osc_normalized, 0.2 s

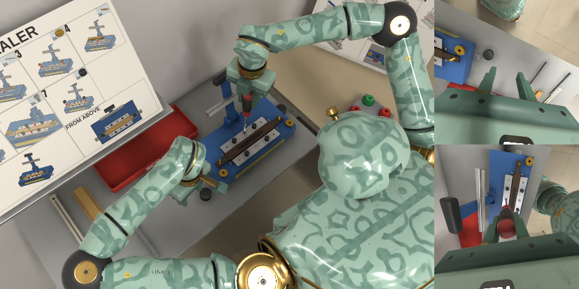R 467 -19 236, -2 -1 -100, -89 -45 2, 29. L 359 231 142, 1 0 -100, -28 96 0, 44. Base. Camera 1 392 1096, 41 -27 -87, -55 -83 1

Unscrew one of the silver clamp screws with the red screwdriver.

[-0.008, 0.000, 0.001, 0.000, 0.000, -0.716, 0.99, 0.000, 0.000, 0.000, 0.000, 0.000, 0.000, 0.20, 0.000, 0.000, 0.000]
